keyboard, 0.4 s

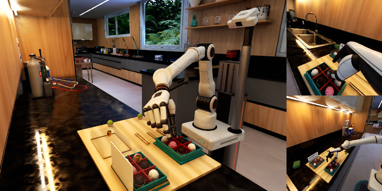R 107 335 645, 24 85 -47, -49 -31 -82, 20, tips 21 38 177, 22 95 178, 9 62 106, -14 58 94, -30 56 84. Camera 425, 0 27 96, 100 0 0

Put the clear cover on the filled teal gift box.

> r10
